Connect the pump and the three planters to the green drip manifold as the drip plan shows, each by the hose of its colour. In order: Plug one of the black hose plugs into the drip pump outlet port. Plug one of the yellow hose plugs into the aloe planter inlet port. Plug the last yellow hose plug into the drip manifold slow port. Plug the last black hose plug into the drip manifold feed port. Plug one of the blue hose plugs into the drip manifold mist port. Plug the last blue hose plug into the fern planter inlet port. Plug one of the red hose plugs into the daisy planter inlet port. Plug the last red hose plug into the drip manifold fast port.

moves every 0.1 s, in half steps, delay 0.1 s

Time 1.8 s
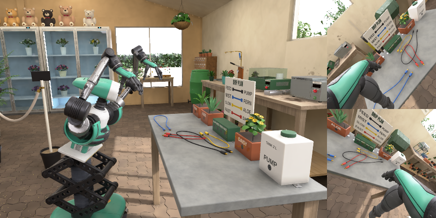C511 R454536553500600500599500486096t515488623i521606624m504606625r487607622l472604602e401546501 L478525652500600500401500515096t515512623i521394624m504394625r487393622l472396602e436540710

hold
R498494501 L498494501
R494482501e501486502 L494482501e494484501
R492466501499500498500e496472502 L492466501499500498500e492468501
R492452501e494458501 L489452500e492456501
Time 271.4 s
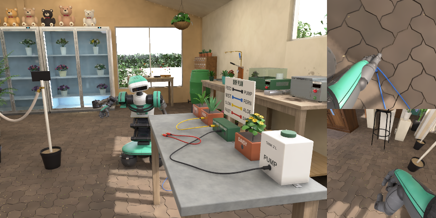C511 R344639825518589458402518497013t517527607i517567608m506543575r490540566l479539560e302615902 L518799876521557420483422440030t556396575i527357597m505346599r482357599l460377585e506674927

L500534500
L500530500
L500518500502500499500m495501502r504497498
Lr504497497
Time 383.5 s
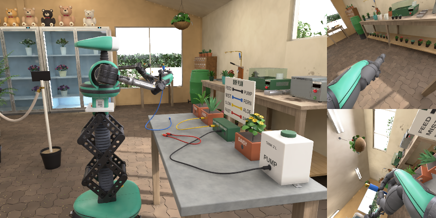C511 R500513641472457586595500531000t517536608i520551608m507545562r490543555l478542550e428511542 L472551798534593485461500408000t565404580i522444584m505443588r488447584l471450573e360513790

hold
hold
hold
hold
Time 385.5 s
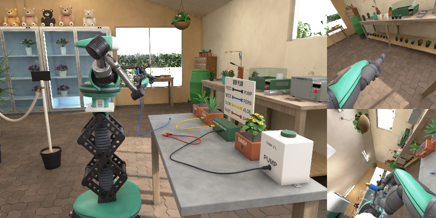C511 R455519622447457573581501559000t516536608i519551609m507545562r490543556l478542551e415476552 L472551798534593485461500408000t565404580i522444584m505443588r488447584l471450573e360513790

R499518431501500497500
R510518433501508497500
R517516432500516500500
R520516430500526500500
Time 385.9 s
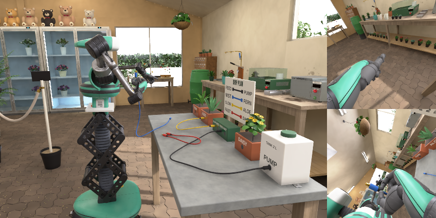C511 R456523608451458577584500554000t516536608i519551609m507545562r490543556l478542551e414476552 L472551798534593485461500408000t565404580i522444584m505443588r488447584l471450573e360513790

R525516431502532499500
R523512442502530499500
R521508458501524502500
R514504477500514500500t504524484i505480483r500500499
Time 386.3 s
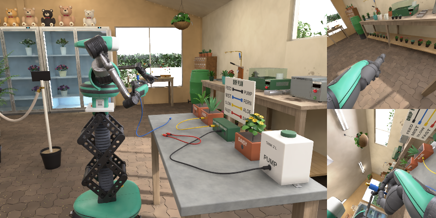C511 R462525595470458585594501534000t516536608i519551609m507545562r490543556l478542551e413476552 L472551798534593485461500408000t565404580i522444584m505443588r488447584l471450573e360513790

Rt504520487i504483487m500500499l500500499
Rt503515491i503487491r500501498
Rt503514492i503488492r500500499
Rl501500500
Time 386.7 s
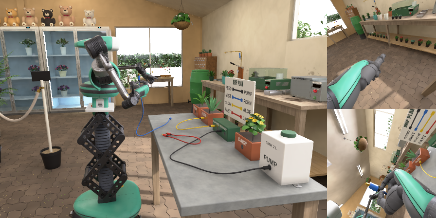C511 R462525595470458586594500533000t516536608i519551609m507545562r490544555l477542550e413476552 L472551798534593485461500408000t565404580i522444584m505443588r488447584l471450573e360513790

R501502502501502502500m500500501
R509506511500504500500
R520512522497506499500
R534520533497510497500
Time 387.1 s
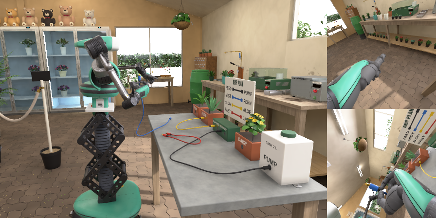C511 R465527598472459587595500530000t516536608i519551609m507545562r490543555l478542550e414478551 L472551798534593485461500408000t565404580i522444584m505443588r488447584l471450573e360513790

R544528542495514498500t503515491i503487491r500500501
R548530547492514497500t503517490i503485489l500500501
R550530546490514498500t504520488i504483487
R551530543488514497500t504522486i504482485
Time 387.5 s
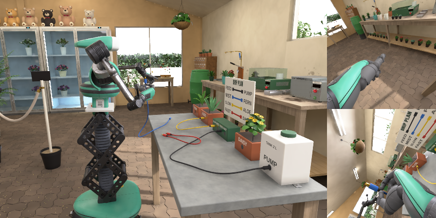C511 R475534608480464591598499522000t516536608i519551609m507545562r490543556l478542551e416485547 L472551798534593485461500408000t565404580i522444584m505443588r488447584l471450573e360513790

R553530543486514497500t504524484i505480483
R554528540486514497500t505525482i506478481l501500500
R555528537486514497500
R556528535484514498500
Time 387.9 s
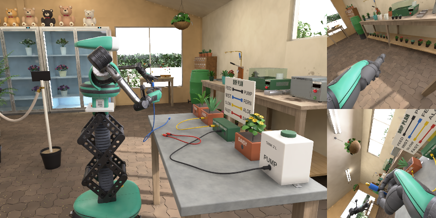C511 R487541616487473595599499513000t516536608i519551609m507545562r490543556l478542551e419493544 L472551798534593485461500408000t565404580i522444584m505443588r488447584l471450573e360513790

R557528532482514499500
R559528531481512497500
R561528530480512498500
R562528528478512499500
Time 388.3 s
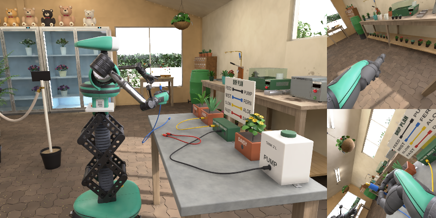C511 R499547623494486599600499506000t516536608i519551609m507545562r490543556l478542551e423502542 L472551798534593485461500408000t565404580i522444584m505443588r488447584l471450573e360513790

R561528526476512499500
R563528525473510498500
R563526525471508499500
R565526524470508502500
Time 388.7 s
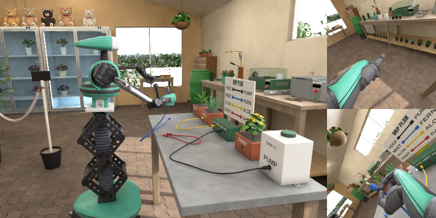C511 R510553628498502600600499502000t516536608i519551609m507545562r490543556l478542551e426513542 L472551798534593485461500408000t565404580i522444584m505443588r488447584l471450573e360513790

R565526520470510502500
R556522515475508502500
R543514510481506502500
R526506504487506501500
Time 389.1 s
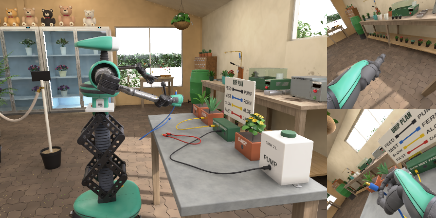C511 R522558631502519598600500498000t516536608i519551609m507545562r490543556l478542551e428524543 L472551798534593485461500408000t565404580i522444584m505443588r488447584l471450573e360513790

hold
Rt504522486i505481485r500500499
Rt503517489i503485489m500500499r500501498l500500499
Rt503514492i503488492
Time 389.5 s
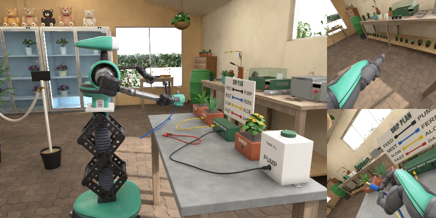C511 R523559631503521598600501496000t516536608i519551609m507545562r490544555l478542550e429525543 L472551798534593485461500408000t565404580i522444584m505443588r488447584l471450573e360513790

L500500500
R500508500r500499500l500500501e500508500 L500508500e500502500
R500522500e503518501 L500522500e501508497
R500538500e506528499 L502538499e501514497
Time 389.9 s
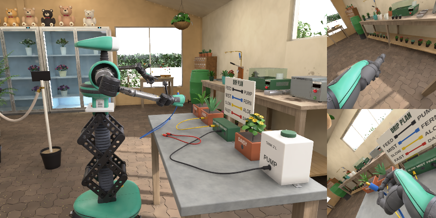C511 R523562631503521598600501496000t516536608i519551609m507545561r490543555l478542551e429526543 L472555798534593485461500408000t565404580i522444584m505443588r488447584l471450573e360513790

R502550499e509536501 L502550499e503522497
R503552501e509538501 L503552501e501522497
R501544502e507532501 L501542502500500500500e500520496
R498540501e506528499 L498538501e502522495
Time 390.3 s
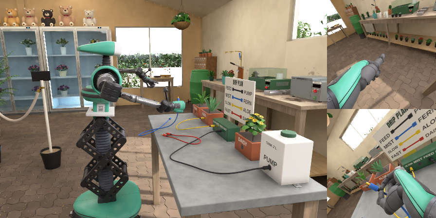C511 R523571631503521598600501496000t516536608i519551609m507545561r490543555l477542551e430534543 L472564798534593485461500408000t565404580i522444584m505443588r488447584l471450573e360517789

R498544501e509528501 L499542498e502528495
R501544502e511526500 L500544500e502530495
R503542501e512526502 L502544499e501528493
R500544500e512524502 L500544500e501526493
